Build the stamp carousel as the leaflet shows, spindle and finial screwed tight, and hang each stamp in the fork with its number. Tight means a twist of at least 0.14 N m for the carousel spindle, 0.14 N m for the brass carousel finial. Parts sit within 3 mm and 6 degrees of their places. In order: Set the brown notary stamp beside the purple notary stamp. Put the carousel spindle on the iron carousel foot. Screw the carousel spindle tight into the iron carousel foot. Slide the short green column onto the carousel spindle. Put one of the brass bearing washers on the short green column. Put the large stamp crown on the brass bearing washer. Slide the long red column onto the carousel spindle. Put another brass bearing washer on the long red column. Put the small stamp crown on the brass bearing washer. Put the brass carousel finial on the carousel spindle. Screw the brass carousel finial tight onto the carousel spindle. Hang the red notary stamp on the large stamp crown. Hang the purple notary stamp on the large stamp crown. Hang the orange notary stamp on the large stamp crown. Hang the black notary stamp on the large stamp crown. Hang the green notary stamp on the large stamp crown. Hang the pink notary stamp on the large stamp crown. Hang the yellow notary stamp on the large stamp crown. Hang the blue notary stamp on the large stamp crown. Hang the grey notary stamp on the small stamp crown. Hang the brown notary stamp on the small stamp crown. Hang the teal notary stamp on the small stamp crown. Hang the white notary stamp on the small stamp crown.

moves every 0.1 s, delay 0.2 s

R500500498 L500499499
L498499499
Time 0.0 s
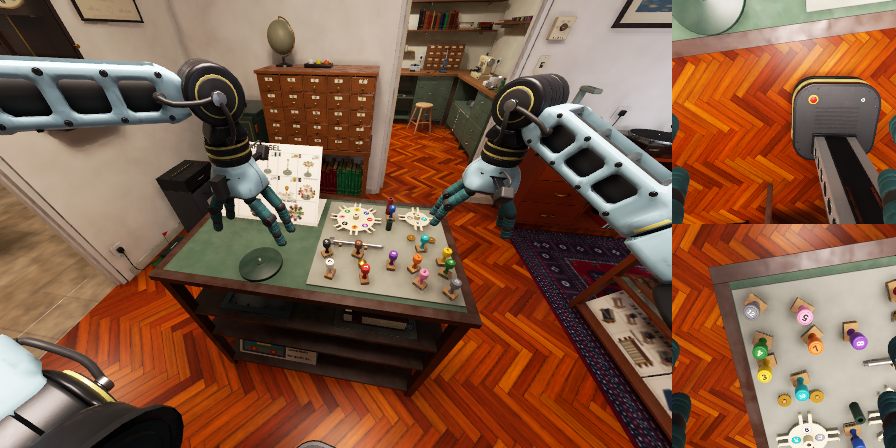C541 R572574340500600500404500530112t519434631i519566631m481566631r481434631e599548274 L465570331500600500596500471112t519566631i519434631m481434631r481566631e406511282 E517541

L491497500501500501500e499498496
L479493501502500503500e496496488
R500499499 L464488502502500504500e492494479
L449483500502499505500e489495470
L437481497502499505500e485497462
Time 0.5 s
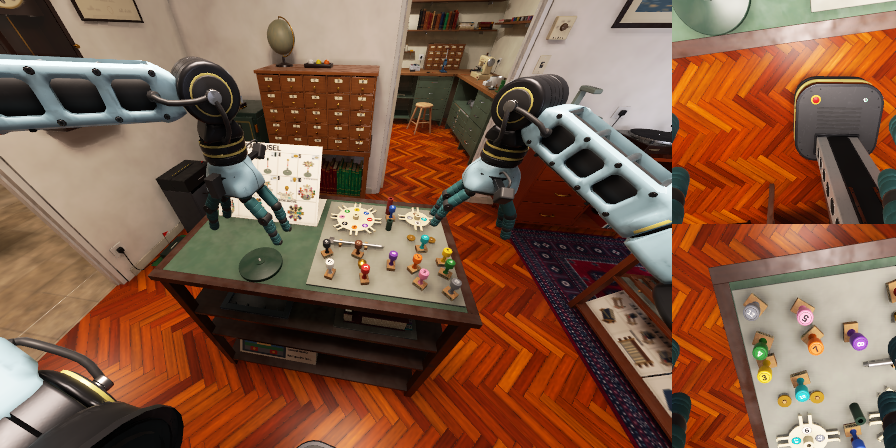C541 R572575340500600500404500529112t519434631i519566631m481566631r481434631e599549274 L462569331499600501596501471112t519566631i519434631m481434631r481566631e405511280 E517541

L429481491e483500456
L426483485e483504454
L430487480499500501500e483509455
L437492476498500499500e485512460
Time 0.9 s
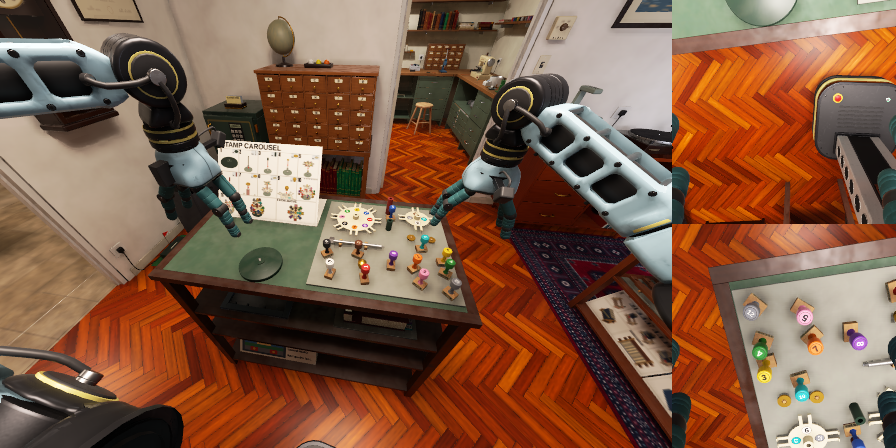C541 R572574340500600500404500529112t519434631i519566631m481566631r481434631e599548274 L443563331495600503596505472112t519566631i519434631m481434631r481566631e399511268 E517541

L449497476497500497500e487514467
L461501479497501497500
L475502484498501498500
L487501490
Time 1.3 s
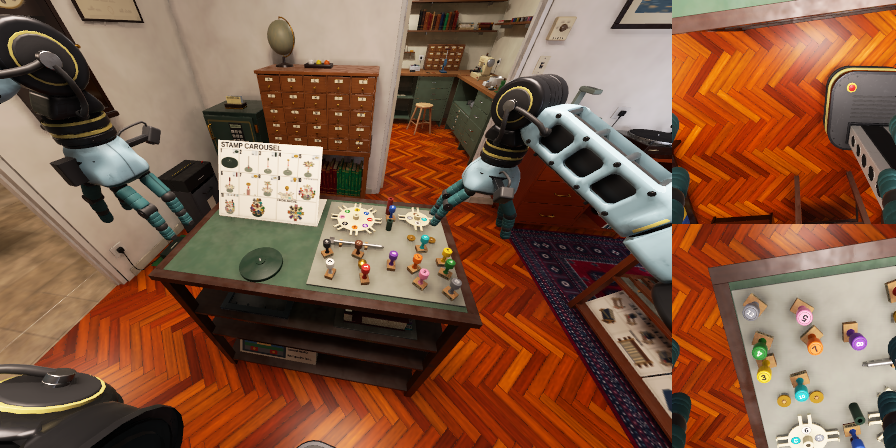C541 R572575340500600500404500529112t519434631i519566631m481566631r481434631e599549275 L421560325498600502596502472112t519566631i519434631m481434631r481566631e393516253 E517541

L495500495
L499499498499500501500
hold
hold
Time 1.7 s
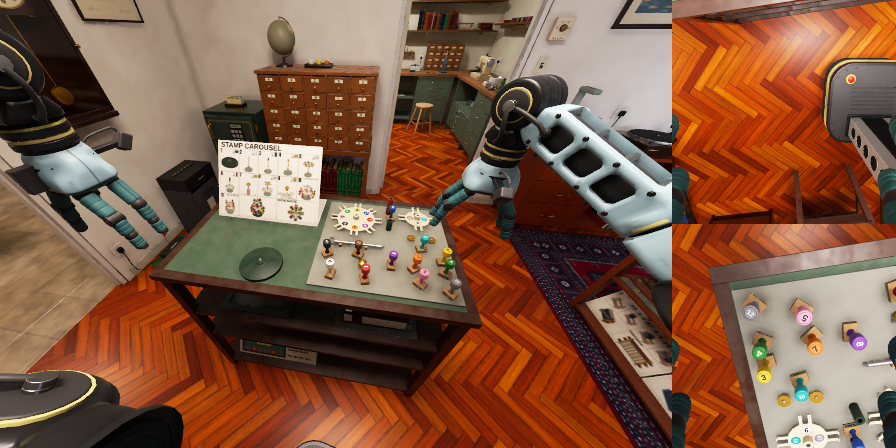C541 R572575340500600500404500529112t519434631i519566631m481566631r481434631e599549275 L414561321500600501596500471112t519566631i519434631m481434631r481566631e391518248 E517541

hold
hold
L501500498
L501499497
hold
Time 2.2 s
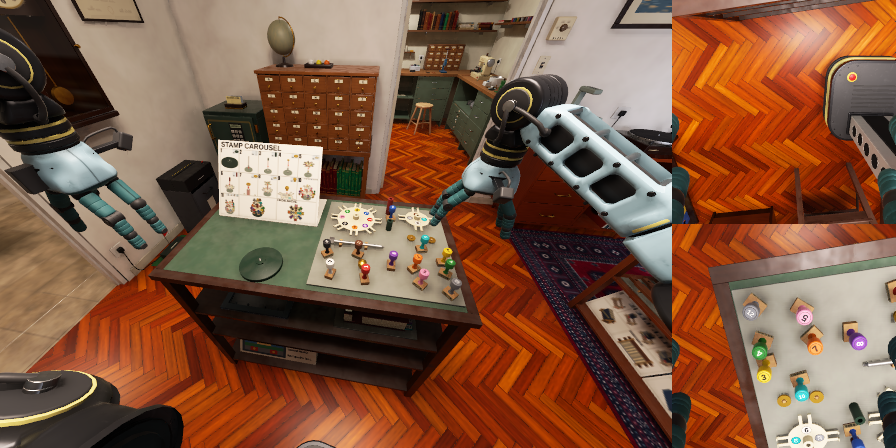C541 R572575340500600500404500529112t519434631i519566631m481566631r481434631e599548274 L414561321500600500596500471112t519566631i519434631m481434631r481566631e392518249 E517541

L501498497
hold
hold
hold
R501498498 L501498498
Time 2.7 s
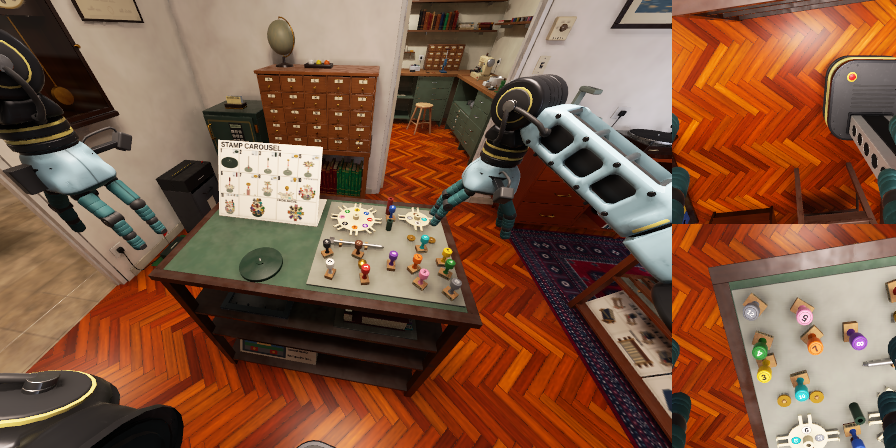C541 R572575340500600500404500529112t519434631i519566631m481566631r481434631e599548275 L414561320500600500596500471112t519566631i519434631m481434631r481566631e392518248 E517541

R501493498e500494500 L501493498e500494501
R501484498e500485500 L501484498e500485501
R501475498e499477501 L501475499e500477502
R501471498e498472501 L501471498e500473502
R501471499e499472501 L501471498e500473502
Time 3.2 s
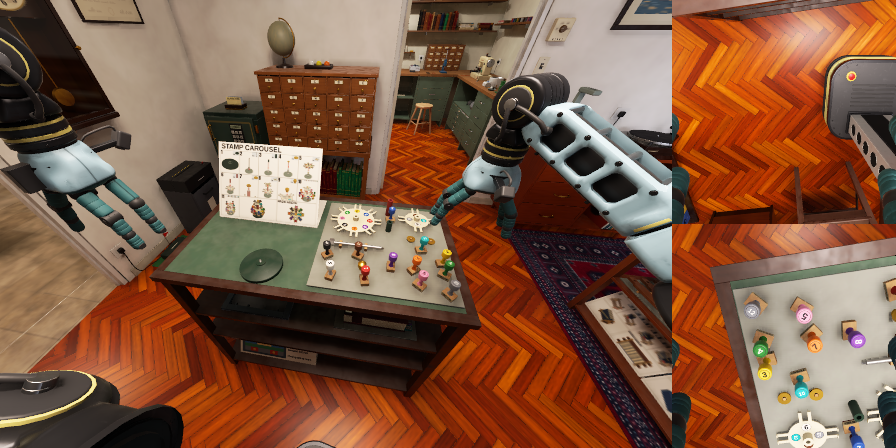C541 R572574340500600500404500529112t519434631i519566631m481566631r481434631e599549274 L414560320500600500596500471112t519566631i519434631m481434631r481566631e392519248 E517541

R501477499e500475500 L501476499e500474501
R500486499 L501485499
hold
hold
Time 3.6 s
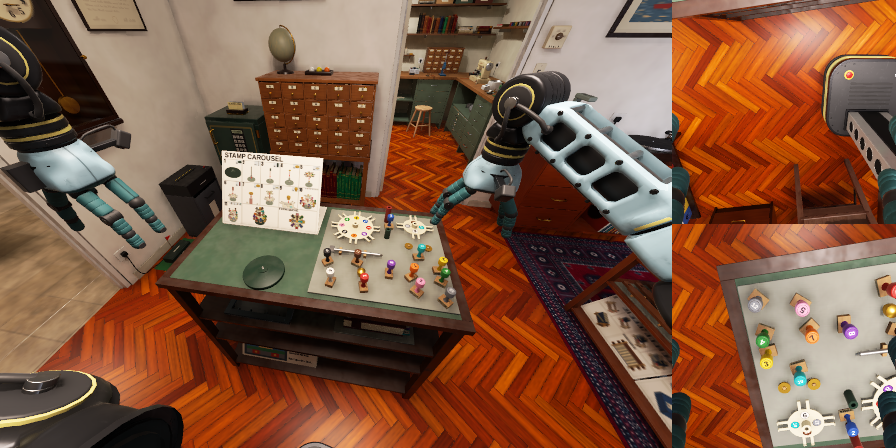C541 R573574340500600500404500529112t519434631i519566631m481566631r481434631e599549275 L414560320500600500596500471112t519566631i519434631m481434631r481566631e392519248 E517541

hold
R501499498
B501501506
B504503517
B508506530
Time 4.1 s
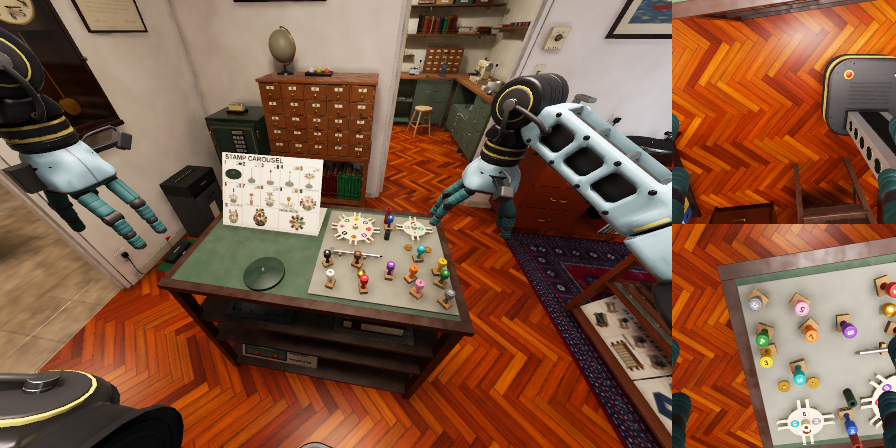C541 R572574340500600500404500529112t519434631i519566631m481566631r481434631e599548274 L414560320500600500596500471112t519566631i519434631m481434631r481566631e392518248 E517541

B511508542
L498501501 B513510553
B515512562
B516514569
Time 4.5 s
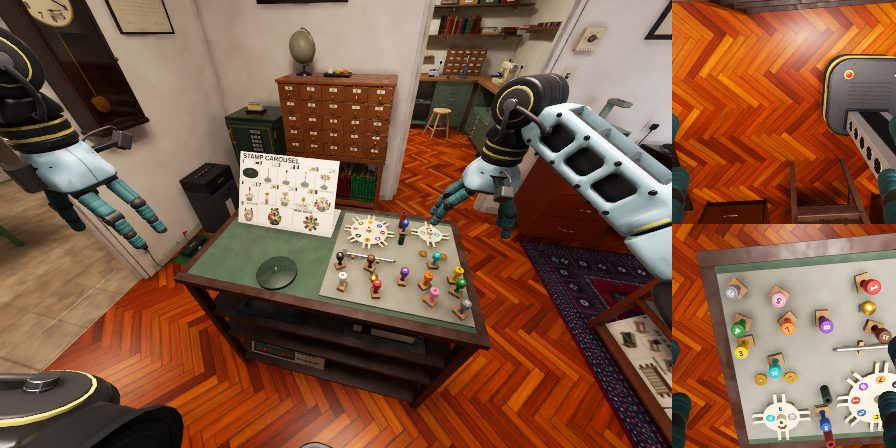C541 R572574341500600500404500529112t519434631i519566631m481566631r481434631e598548275 L414560321500600500596500471112t519566631i519434631m481434631r481566631e391518249 E517541

B517515573
B518515575
B518515575
B517514573
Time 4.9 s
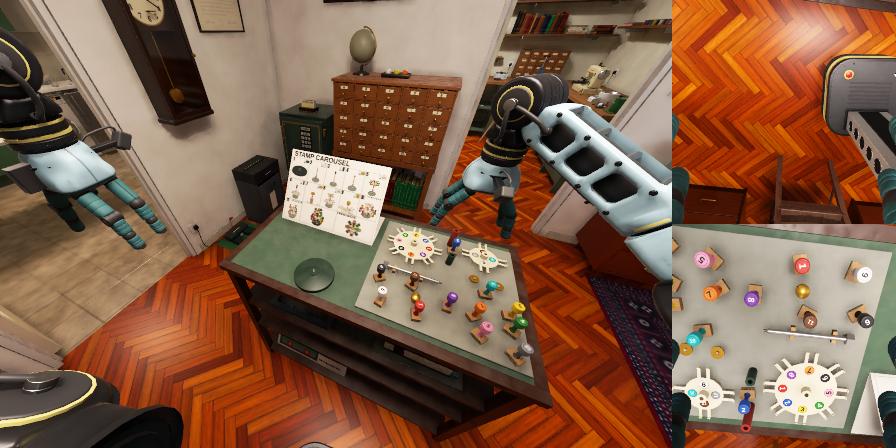C541 R572574340500600500404500529112t519434631i519566631m481566631r481434631e599548274 L414560320500600500596500471112t519566631i519434631m481434631r481566631e391518248 E517541

B516513569
B515512561
B513510552
B510508541
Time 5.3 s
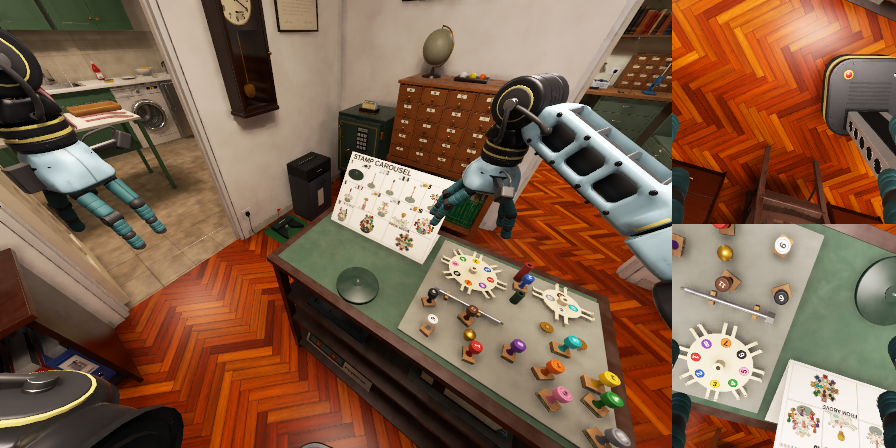C541 R572574340500600500404500529112t519434631i519566631m481566631r481434631e599548274 L414560320500600500596500471112t519566631i519434631m481434631r481566631e392518247 E517541

B507506530
B504503516
hold
hold
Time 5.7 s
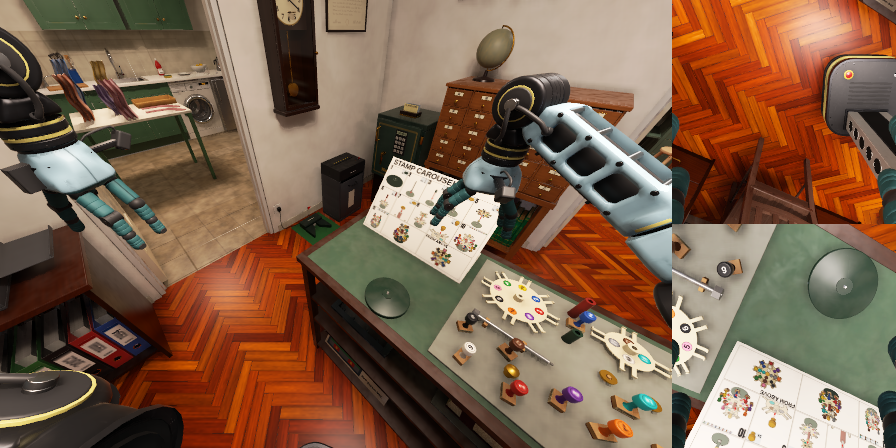C541 R573574340500600500404500529112t519434631i519566631m481566631r481434631e600548274 L415560320500600500596500471112t519566631i519434631m481434631r481566631e392518247 E517541

hold
hold
hold
hold
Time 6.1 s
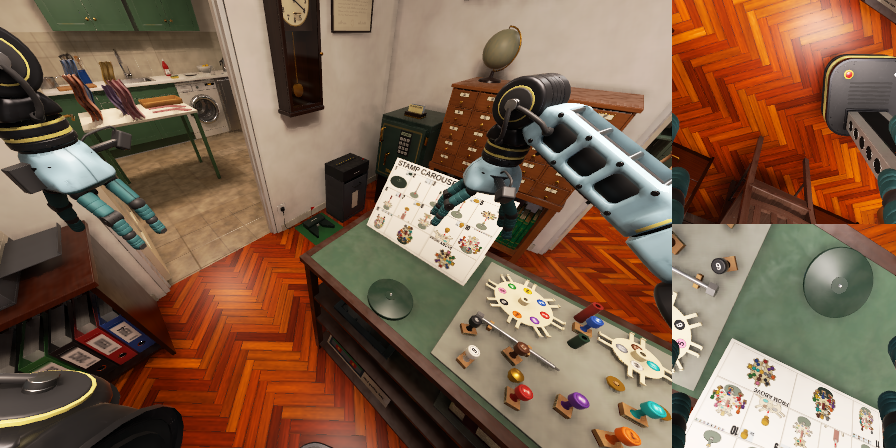C541 R573574340500600500404500530112t519434631i519566631m481566631r481434631e599548275 L414560320500600500596500471112t519566631i519434631m481434631r481566631e391518248 E517541

hold
hold
E499500
E484504
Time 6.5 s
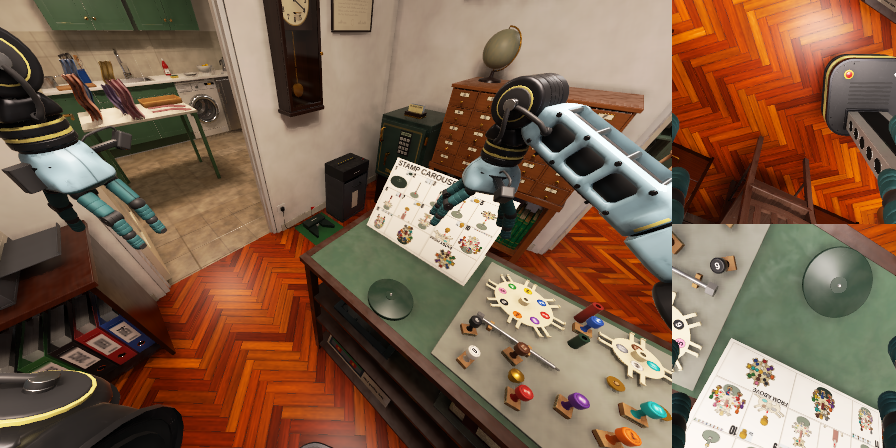C541 R572574340500600500404500529112t519434631i519566631m481566631r481434631e599548274 L414560320500600500596500471112t519566631i519434631m481434631r481566631e392518248 E517541

E456512
E422522
E394529
E380533
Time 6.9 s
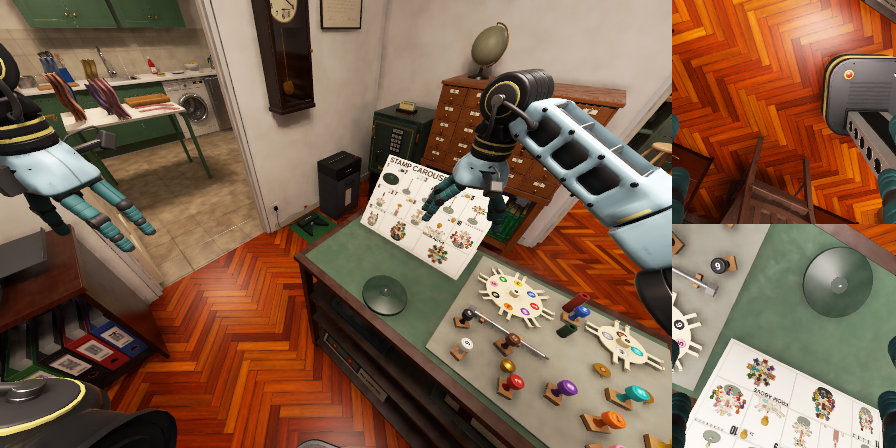C542 R565574345500600500403500523112t519434631i519566631m481566631r481434631e596548280 L409560315500600500597500477112t519566631i519434631m481434631r481566631e391517241 E514542

E384532
E405526
E439517
hold
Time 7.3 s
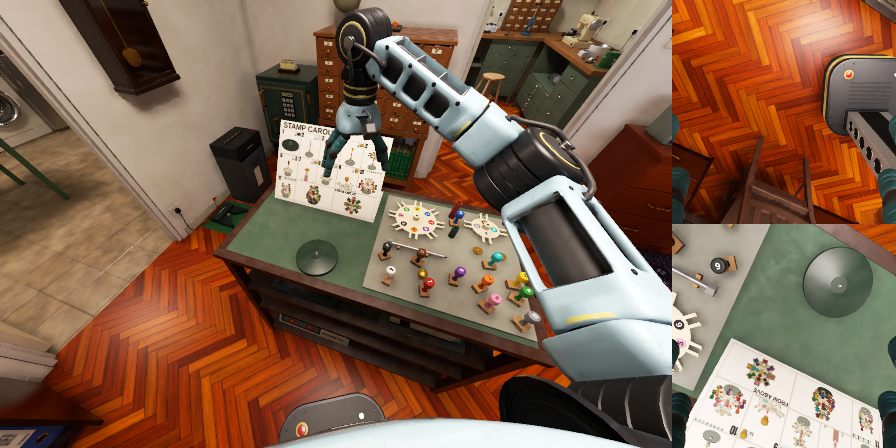C549 R506571361500600500403500476112t519434631i519566631m481566631r481434631e563545319 L381558263500600500597500524112t519566631i519434631m481434631r481566631e398515190 E486549

hold
hold
hold
hold
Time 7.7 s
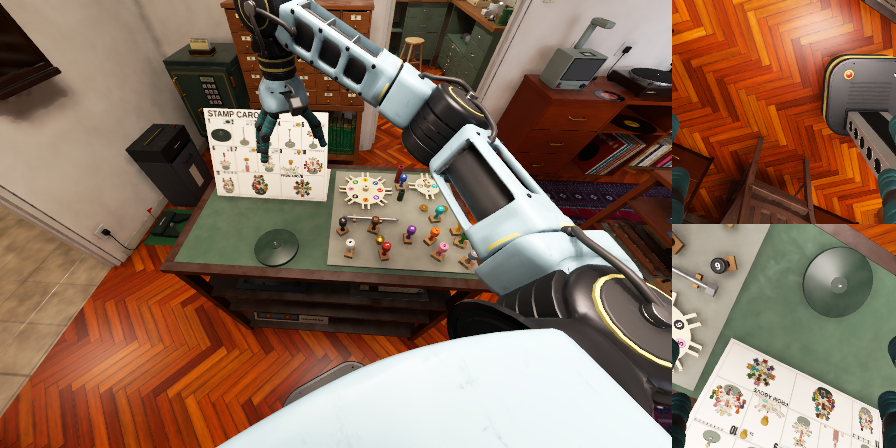C553 R479570360500600500410500457112t519434631i519566631m481566631r481434631e544544330 L377557238500600500590500544112t519566631i519434631m481434631r481566631e409514169 E474552

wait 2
R501500499500499501500
R498501497499496502500
R494502495498491504500
R490502492498485507500e501499501
R486503490497478510500e506498500
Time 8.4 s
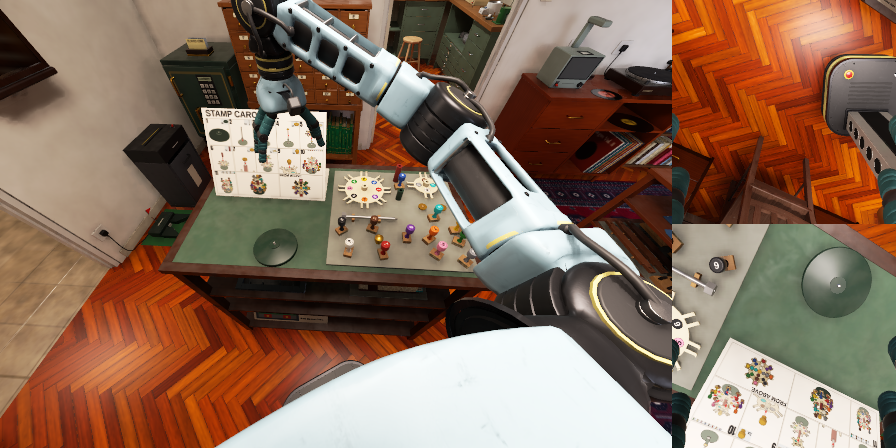C553 R479571360499600500411499455112t519434631i519566631m481566631r481434631e544545330 L377556237500600500590500544112t519566631i519434631m481434631r481566631e410514169 E474552

R482503486496472513500e507497500
R477504482496467517500e506498501
R474503478496463521500e509499501
R471501474496460525500e511499501
